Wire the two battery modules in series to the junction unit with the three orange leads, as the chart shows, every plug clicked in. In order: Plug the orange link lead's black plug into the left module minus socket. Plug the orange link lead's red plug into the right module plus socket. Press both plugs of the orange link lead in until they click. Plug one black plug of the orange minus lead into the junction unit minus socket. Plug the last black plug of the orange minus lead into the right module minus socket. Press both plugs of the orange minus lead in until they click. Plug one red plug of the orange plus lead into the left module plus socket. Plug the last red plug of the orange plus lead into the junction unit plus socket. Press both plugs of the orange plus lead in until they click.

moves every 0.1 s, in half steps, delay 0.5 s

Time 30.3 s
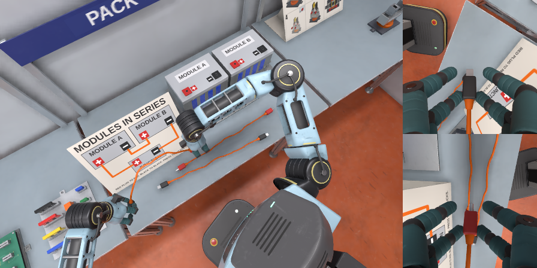C567 R483705326497600504559505419032t519476631i519524631m481515630r481485630e554643354 L426703270512598518415501552033t519524631i519476631m481484630r481515630e429647184

hold
R502500499
L504500499
hold
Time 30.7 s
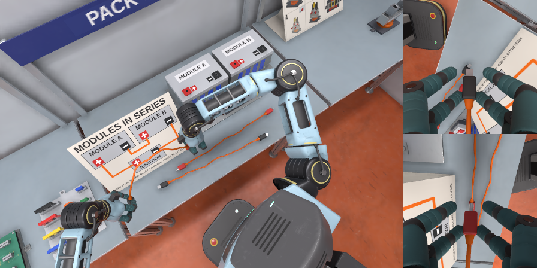C567 R481703327493600501559505419032t519476631i519524631m481515630r481485630e556644355 L426701272515597521416501554033t519524631i519476631m481484630r481515630e429648184

L504498499
hold
L503498500
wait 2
B501498499
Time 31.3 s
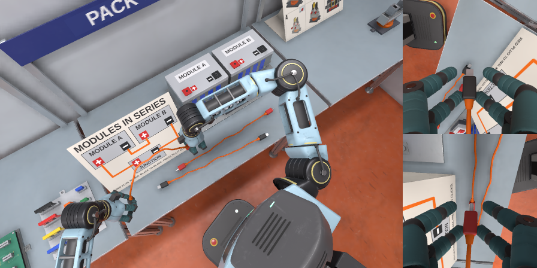C567 R481703327493600501559505419032t519476631i519524631m481515630r481485630e556644355 L426701271515597521416501554033t519524631i519476631m481484630r481515630e429648184

B502490495
B504479490
B506469484
B508459479
L506498505498500501500 B510451475
B511445473
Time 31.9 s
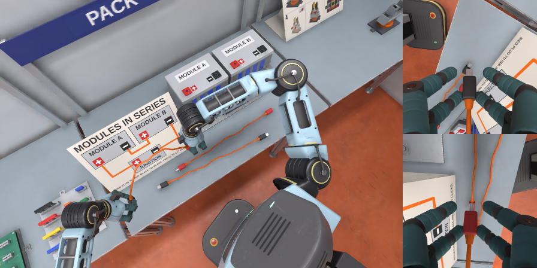C567 R481703327493600501559505419032t519476631i519524631m481515630r481485630e556644355 L426701272515596522416501554033t519524631i519476631m481484630r481515630e429648184

B511440470
B511436468
B512435468
B512437468
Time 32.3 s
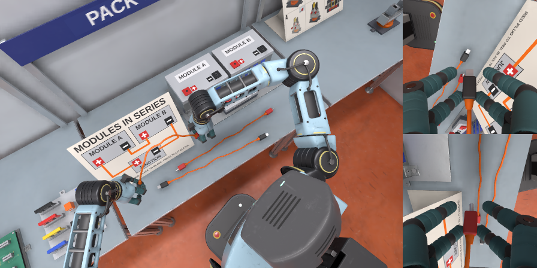C567 R491703341493600502555505417032t519476631i519524631m481515630r481485630e569644366 L434701289516596521418501558033t519524631i519476631m481484630r481515630e433647202

B511439469
B510444472
B510450475
B508458479
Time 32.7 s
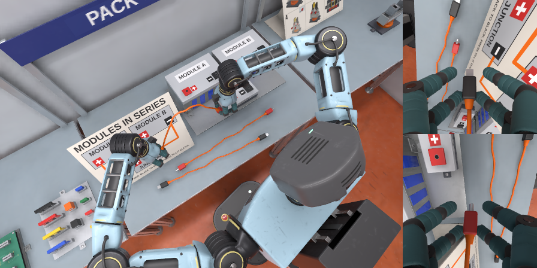C567 R514703369493600502547505412032t519476631i519524631m481515630r481485630e593644386 L452701321518597519424501565033t519524631i519476631m481484630r481515630e444648234

B506467483
B505477488
B503488494
hold
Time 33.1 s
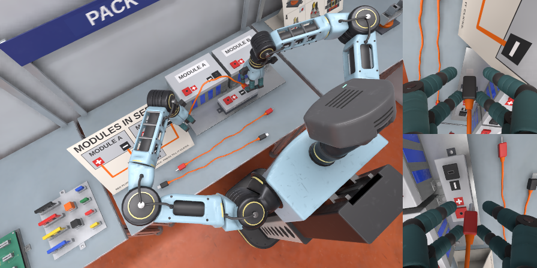C567 R541703395493600502539505408032t519476631i519524631m481515630r481485630e621644405 L475701354519597517430501572033t519524631i519476631m481484630r481515630e458648267

hold
hold
hold
hold
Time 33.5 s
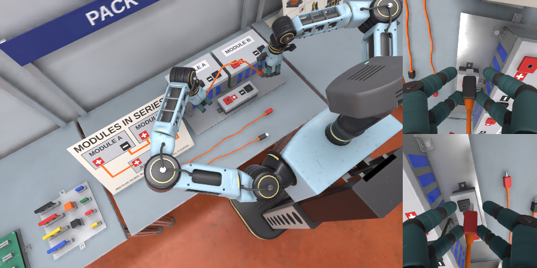C567 R558703409493600503534505406032t519476631i519524631m481515630r481485630e637643414 L490701371520597516434501575033t519524631i519476631m481484630r481515630e467648285

hold
hold
hold
R488496514497498510500 L506498521504502495500
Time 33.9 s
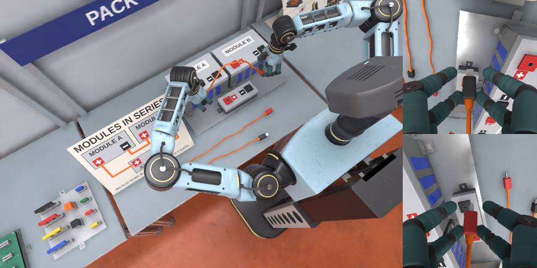C567 R558703409493600503534505406032t519476631i519524631m481515630r481485630e638643414 L489701371520597516434501575033t519524631i519476631m481484630r481515630e468648286

R475494534494496522500 L510496550509506488500
R458492560489496536500 L518496587514508482500
R445492577487494545500 L524496610519510478500
R433490584484492552500 L531496627522512473500
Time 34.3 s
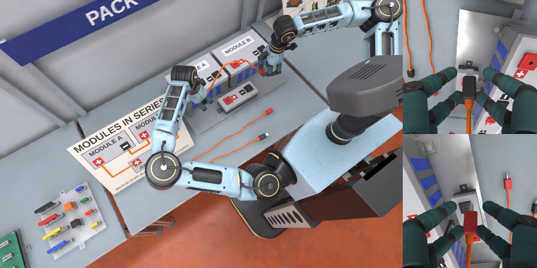C567 R558703409493600503534505406032t519476631i519524631m481515630r481485630e638644414 L490701372520597516434501575033t519524631i519476631m481484630r481515630e468648287

R428492580484492555500 L535498632524514472500
R426496571483494553500 L537504628522512473500
R430506561485496549500 L536512613521510474500
R446522538488498537500 L531526580515508481500
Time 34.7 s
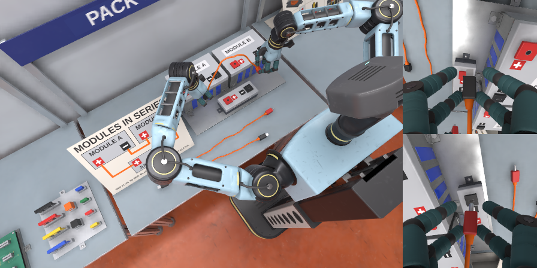C567 R553702414482598499535505406032t519476631i519524631m481515630r481485630e640646415 L491700379527594519437502577033t519524631i519476631m481484630r481515630e468648293

R467534515492498526500 L522536546512504489500
R483526501 L512528516508502494500
R494512495 L506514501
hold
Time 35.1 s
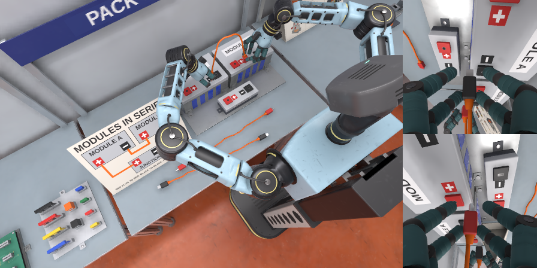C567 R539701428453587486538505408032t519476631i519524631m481515630r481485630e639655417 L497700403544586527444502583033t519524631i519476631m481484630r481515630e472653311

R500498497501502502500 L500500497
hold
hold
R503510498500500497500
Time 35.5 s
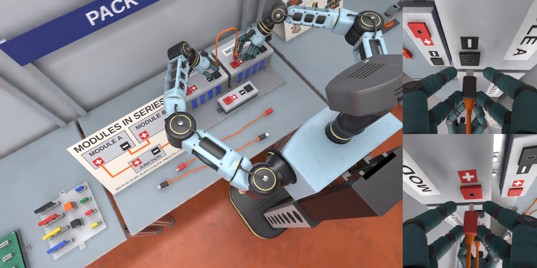C567 R531705433439577479539506408032t519476631i519524631m481515630r481485630e637662418 L501705415553579531448502585033t519524631i519476631m481484630r481515630e477659321

R506520498 L502500496
R506522498 L502508496498498504500
R504518499 L502518496495498506500
R503516498 L502522499
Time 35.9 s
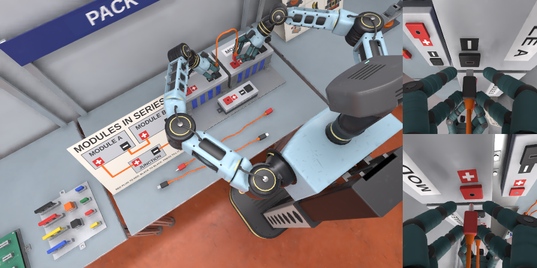C567 R531705433438576480538507408032t519476631i519524631m481515630r481485630e637662418 L501706415553578532448501585033t519524631i519476631m481484630r481515630e477660320

R500516497 L502522499498498504500
R500514497 L500520497
R500514497 L502518496
R500512497500500497500 L500514497
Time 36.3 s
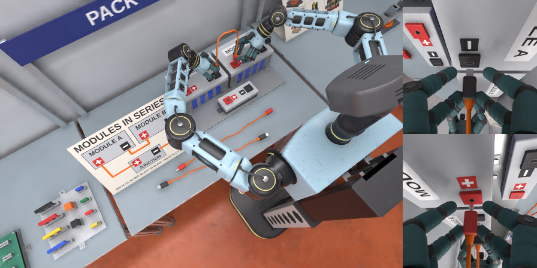C567 R532708433439577480538506408032t519476631i519524631m481515630r481485630e637663418 L501706415553579532447501585033t519524631i519476631m481484630r481515630e477660320

R499512498 L500512500
hold
hold
hold
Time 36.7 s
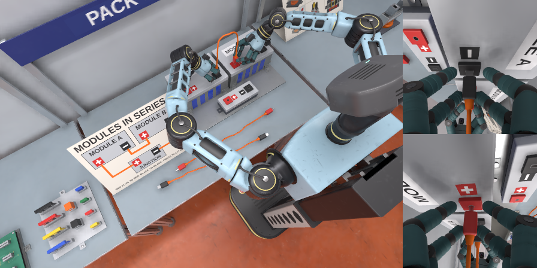C567 R532711433439577480538506408032t519476631i519524631m481515630r481485630e638664418 L501710415550581531446501584033t519524631i519476631m481484630r481514630e477661321

Rm500486494r500514494 Lm500515494r500486494
Rm500495498r500505498 Lm500505498r500495498
R499502498t500502500i500498500m500499500r500501500 Lt500499500i500501500m500501500r500499500
R500494497496500498500m500499500r500501500 L502496499t500498500i500502500m500501500r500499500
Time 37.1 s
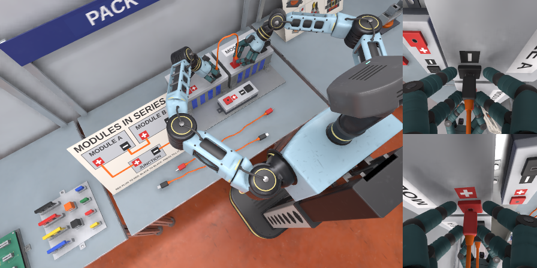C567 R532712433439577480538506408032t519476631i519524631m481515630r481485629e637665418 L501712415550581531446501584033t519524631i519476631m481484630r481514629e477662321

R500486497493498498500e487490500 L503490498m500501500r500499500
R500480497492500496500 L503484498501500502500
R500478497492500496500 L503482498
L502484496m500503499r500498499
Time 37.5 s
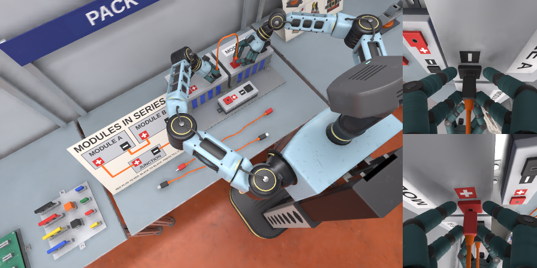C567 R532712433439577480538506408032t519476631i519524631m481516630r481484629e637665418 L501711415550581531446501584033t519524631i519476631m481483630r481515629e477662321

R502492496m500497499r500503499
Rm500503500r500497500
Rm500504500 Lm500496500r500505501
Rm500505501r500495501 Lm500494501r500506501
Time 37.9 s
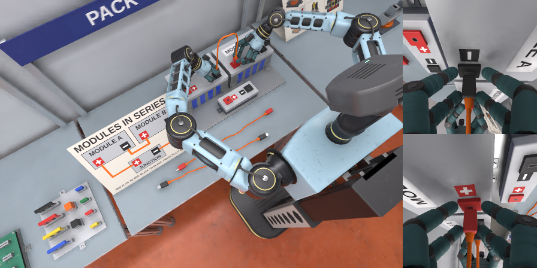C567 R532711433441577477538502408029t519477631i519522631m481517630r481483630e636663418 L501711415550581531446501584029t519523631i519477631m481482631r481516630e477661321

Rm500504501r500496501 Lr500507502
Rm500503501
Rr500498501
L501498494
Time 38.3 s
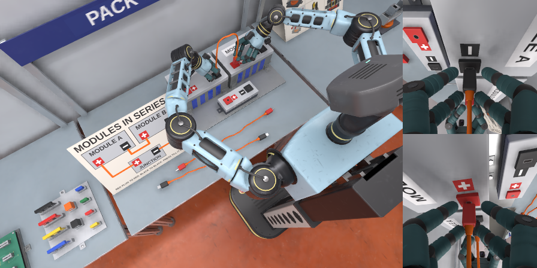C567 R532709433441577476538500408028t519478631i519522631m481515630r481485629e635663418 L502709415549581531446500584029t519522631i519478631m481484630r481514629e477660321

Rm500501500r500499500
R500498497m500501500r500499500
hold
hold
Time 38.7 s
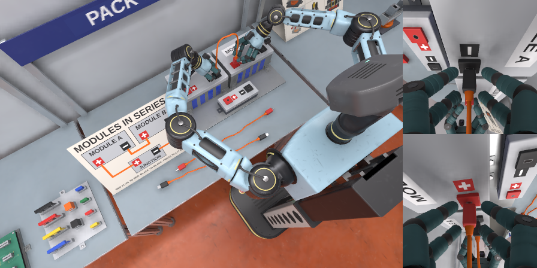C567 R532709433441577476538500408028t519478631i519522631m481520631r481480631e635663418 L502709415550581531446500584029t519522631i519478631m481479631r481521631e477660321

Lm500513499r500487499
Lm500520493r500480493
Lm500520493r500480493
Lm500519491r500481491
Lm500519491r500481491
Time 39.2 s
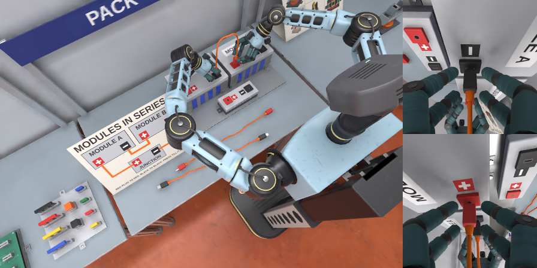C567 R532709433442577476538500408028t519478631i519522631m481521631r481478631e635663418 L501709415549581531446500584029t519522631i519478631m481479631r481521631e477660320

hold
hold
hold
hold
Rm500487499r500513499
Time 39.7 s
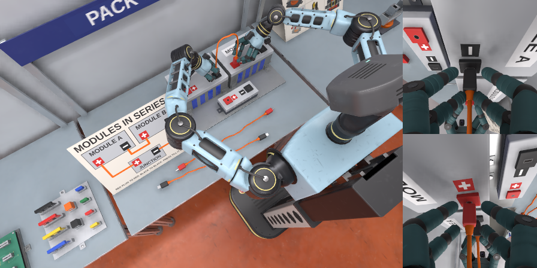C567 R532709433441577476538500408028t519478631i519522631m481522631r481478631e635663418 L502709415549581531446500584029t519522631i519478631m481489629r481511629e477660320

Rm500480493r500520493
Rm500480493r500520493
Rm500481491r500519491
Rm500481490r500519490
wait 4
R498502497 L503504498
R496506495 L504506499
R496512495 L504512499
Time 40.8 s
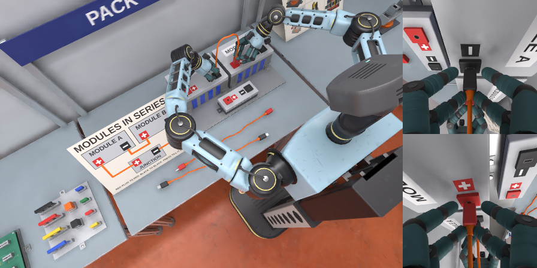C567 R532709433442577476538500408028t519478631i519522631m481511629r481489629e635663418 L502709415550581531446500584029t519522631i519478631m481489629r481511629e477660320

R498518497 L503518500
L503518500
R497516500
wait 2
R499514498
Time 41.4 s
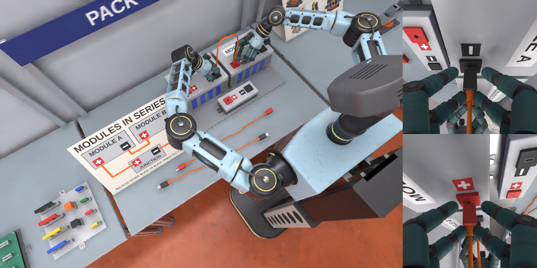C567 R531709433441577476538501408028t519478631i519522631m481511629r481489629e635663418 L502709415550581532446500584029t519522631i519478631m481489629r481511629e477660321

hold
R497518500 L497518500
R497522500 L496522498
R497526500 L496526498
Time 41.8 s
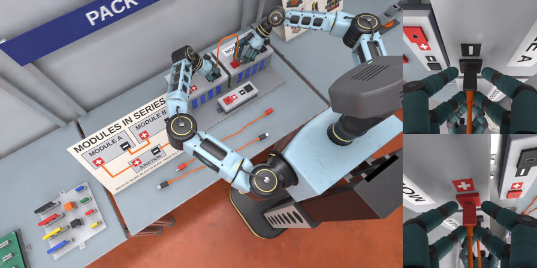C567 R531710433440577476538501408028t519478631i519522631m481510628r481489628e635663418 L502709415550580533446499584029t519522631i519478631m481489629r481511629e477661321

R498530501 L497530500
R498530501
hold
R500514500 L497514500
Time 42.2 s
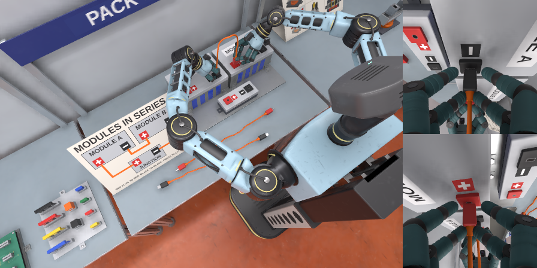C567 R531710433440576476538501408028t519478631i519522631m481510628r481489628e634664418 L502709415550580533446499584029t519522631i519478631m481489629r481511629e477661321

R500506500 L496506498
R500500500 L496498498
R501494502 L495492496
R502492499
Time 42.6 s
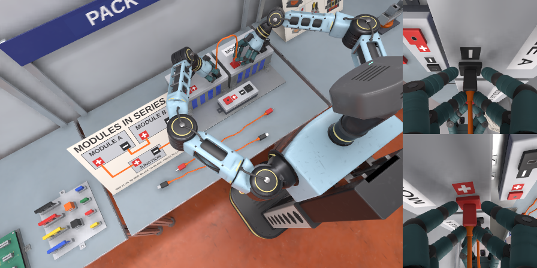C567 R531711433440576476538501408028t519478631i519522631m481510628r481489628e634664418 L502710415550580533446499584029t519522631i519478631m481490629r481511629e477662321

hold
R502494499
hold
hold
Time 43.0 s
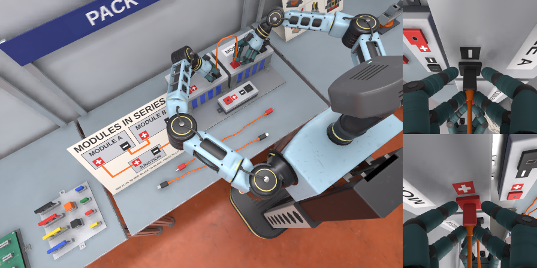C567 R531711433441577475538500408028t519478631i519522631m481510628r481489628e634664418 L502710415550581532446500584029t519522631i519478631m481489629r481511629e477661321

R503494498t500498500i500502500m500503500r500496501 L496494495t500502500i500498500m500498500r500503500
Rm500517503r500482503 L496492495m500483502r500518502
R504492499m500519503r500480503 L496492495m500481502r500520502
R508494497m500514502r500485502 L495492494m500485501r500515501
R520484503m500503500r500497500 L486486488m500496500r500504500
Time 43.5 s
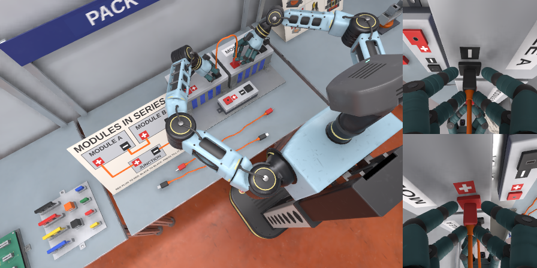C567 R531710433442578476538500408028t519478631i519522631m481511629r481490628e634663418 L501710415549581531446500584029t519522631i519478631m481489630r481510629e477660321

R538470504r500502500 L475472481m500502500r500498500
R563452484502500496500m500497500r500503500 L467448463500500503500
R586442455504500489500m500498500 L462426443496500505500m500503500
R596446422506500485500 L467412424494502509500e480450445
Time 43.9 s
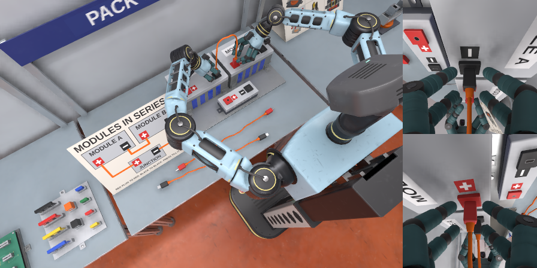C567 R531709433441577476538500408032t519476631i519524631m481525631r481475631e635663418 L501709414549581531446500584032t519524631i519476631m481475631r481525631e476660320

R596456399505498481500r500501500 L475412408491502514500r500499500
R595468390505498481500e576476467 L484424399489500516500
R588476395505498481500e566480468 L486440400488500517500
R572484413504498482500 L489460416490502513500
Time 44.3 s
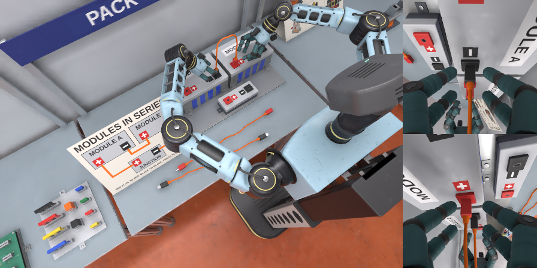C567 R539703433442578477538500407032t519476631i519524631m481525631r481475631e641661417 L496703410549582531446500584033t519524631i519476631m481475631r481525631e475658317

R553492434502498486500 L492476436491502512500
R531496461 L495490464
L498496484
hold
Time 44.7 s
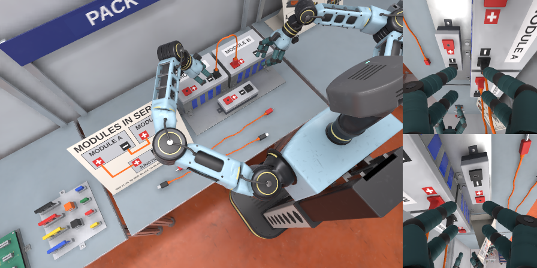C567 R557696416450585481537501407032t519476631i519524631m481525631r481475631e658657412 L492688394541587528446499584033t519524631i519476631m481476631r481524631e471649304

hold
R500500497
hold
hold
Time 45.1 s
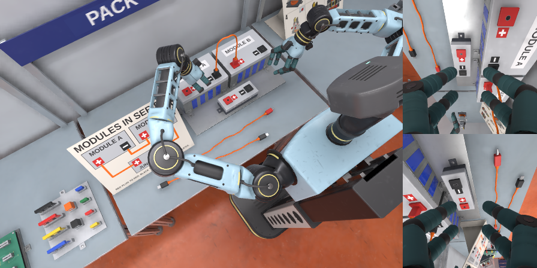C567 R566694405456588483538501407032t519476631i519524631m481525631r481476631e666655408 L490684384536590524446499584033t519524631i519476631m481476631r481524631e469646295

B500500504
B499498514
B499495529
B499493543
B499491554
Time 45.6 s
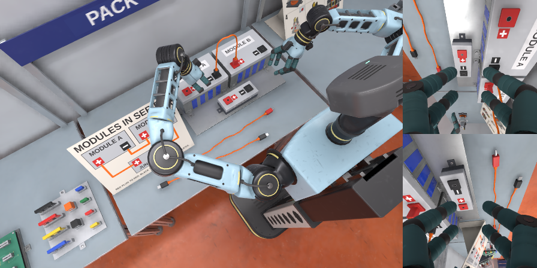C567 R566694405457588482538500408032t519476631i519524631m481525631r481476631e666655408 L490684383536590523446500584033t519524631i519476631m481476631r481524631e469646295

B498490563
B498489569
B498488571
B498488570
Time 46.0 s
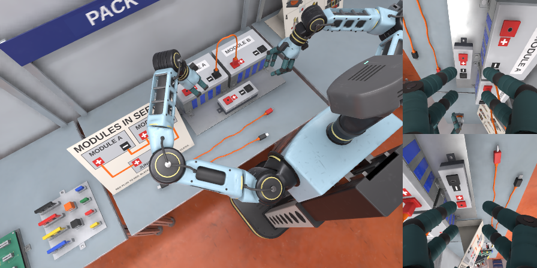C567 R561694404458588480544500410032t519476631i519524631m481525631r481476631e662655412 L487684377534590525441500581033t519524631i519476631m481476631r481524631e471646290

B498490564
B498491555
B499493544
B499495532
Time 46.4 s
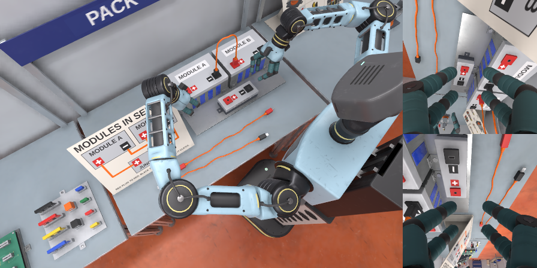C567 R546694398463588472561500421032t519476631i519524631m481525631r481476631e644655425 L478684357529590532427500568033t519524631i519476631m481476631r481524631e479646269

B499498516
hold
hold
hold
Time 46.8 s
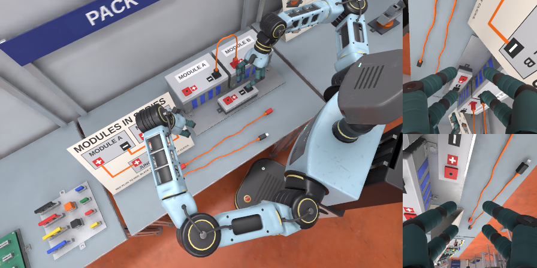C567 R533694390469588465574500433032t519476631i519524631m481525631r481476631e623655434 L474684337522590536415500553033t519524631i519476631m481476631r481524631e492646250

R503500498502500499500 L499500496498500501500
R507500490510504493500 L494510479490506507500
R511502479519508483500 L487520460480510513500
R515504466531512471500 L486532433467518523500
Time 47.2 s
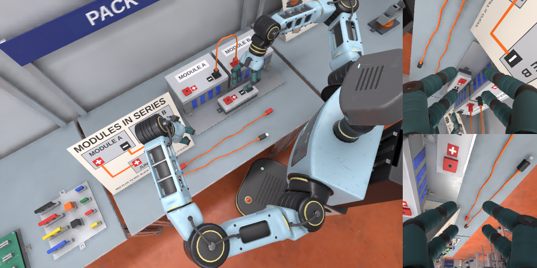C567 R530694387470588464577500436032t519476631i519524631m481525631r481476631e617655436 L473684332521590537413500549033t519524631i519476631m481476631r481524631e496646244

R519508455538516464500 L487540414457522530500
R528516444543518457500 L487546407454526535500
R536528435543518454500 L488550411452526539500
R545542428542518453500e371448440 L483556422452526542500
R553556422541520451500 L476564433453526544500
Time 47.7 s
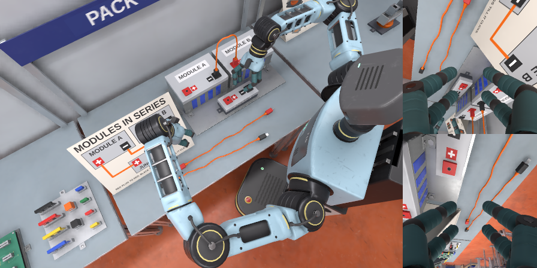C567 R531694386473591469576500435032t519476631i519524631m481525631r481476631e614654436 L472686329519593531415499552033t519524631i519476631m481476631r481524631e496645244

R557566416540520450500 L468570444457526546500e498500507
R557572414537520449500 L458576454459528549500
R553578414534518449500 L447584467460528550500
R547584419533518447500 L440590478463528551500
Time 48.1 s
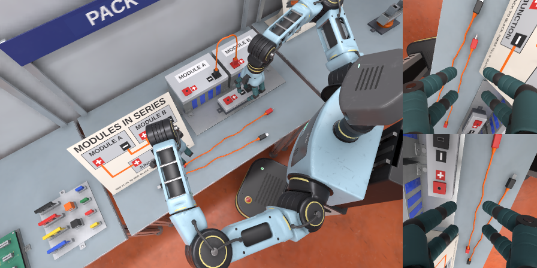C567 R536698377496600496568500427032t519476631i519524631m481525631r481476631e595644431 L469694313502600504424499564033t519524631i519476631m481476631r481524631e498645240

R533590435530518447500 L440596488466528551500
R521590451527518449500 L448596494470526550500e475556547
R509578473520514460500 L467586500477522545500e479562541
R505560486514512469500 L487568502484516535500e485562529
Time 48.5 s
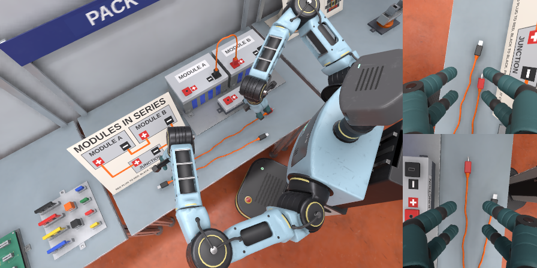C567 R547709363528594520558500419032t519476631i519524631m481525631r481476631e571640415 L462707301473594478435499576033t519524631i519476631m481476631r481524631e498645240

R503534498 L500540503491512522500
R503514500
R503502500500500500500 L506504501500502503500
hold
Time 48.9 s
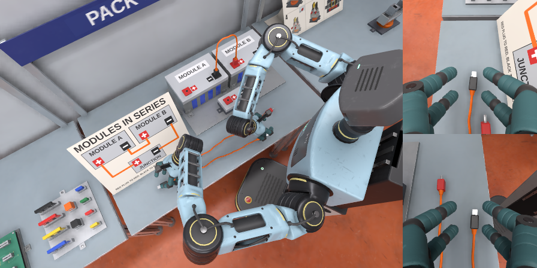C567 R554724351560573533549500413032t519476631i519524631m481525631r481476631e552652395 L450723297443574465449501586033t519524631i519476631m481476631r481524631e494651248

R503500500
hold
hold
R502500503 L502498503
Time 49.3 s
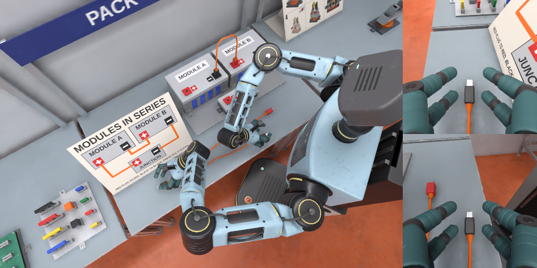C567 R554732349571561535544500410032t519476631i519524631m481525631r481476631e549661389 L448732297429561465456500590033t519524631i519476631m481476631r481524631e492659252

hold
R502500503
hold
hold
R507518502 L502516499
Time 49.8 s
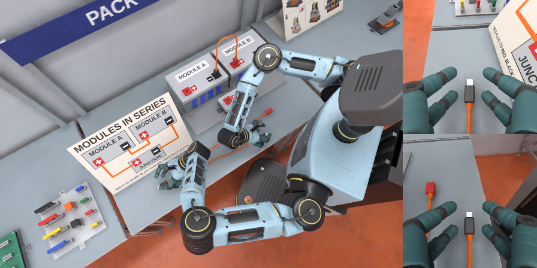C567 R554732349571561535544500410032t519476631i519524631m481525631r481476631e548661389 L448733297429561465456500590033t519524631i519476631m481476631r481524631e492659252

R510538503500500503500 L500536497502500499500
R511552504 L500550497
R510552503 L499550498
R508544504 L500542500
R506532501 L502532499
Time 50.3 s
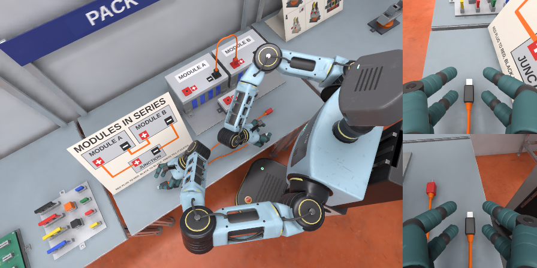C567 R554732350571561535544500410032t519476631i519524631m481525631r481476631e549661389 L448733298429561465456500590033t519524631i519476631m481476631r481524631e492659252

R504518502
L503506500
hold
R503500500
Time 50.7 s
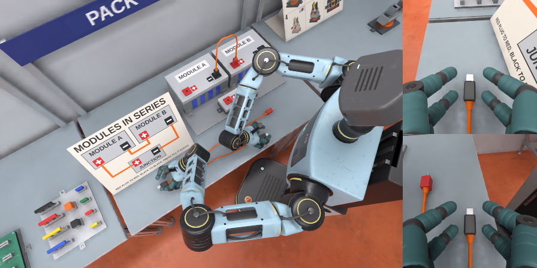C567 R556740350571562535544500410032t519476631i519524631m481525631r481476631e548666388 L448740297430562465455500590033t519524631i519476631m481476631r481524631e491663254

L503498500499500498500
hold
hold
Lm500507500r500492500
